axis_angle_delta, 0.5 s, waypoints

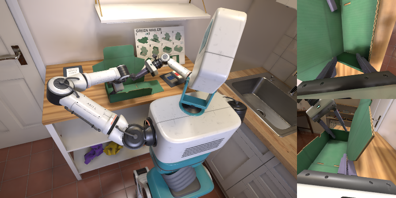R 591 88 50, -7 89 -46, 100 7 0, 3. L 517 263 67, 55 21 -81, -80 -15 -59, 80. Base. Camera -276 339 767, 65 -29 -71, -32 -94 9

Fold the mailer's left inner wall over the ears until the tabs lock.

right position: 0.2 -0.4 -0.2; rotation: -0.19 0.31 0.93 1.0; gripper: 0.0
left position: -0.9 -0.7 3.8; rotation: -0.19 0.98 -0.02 5.6; gripper: 7.8
base: 0.0 0.0 0.0
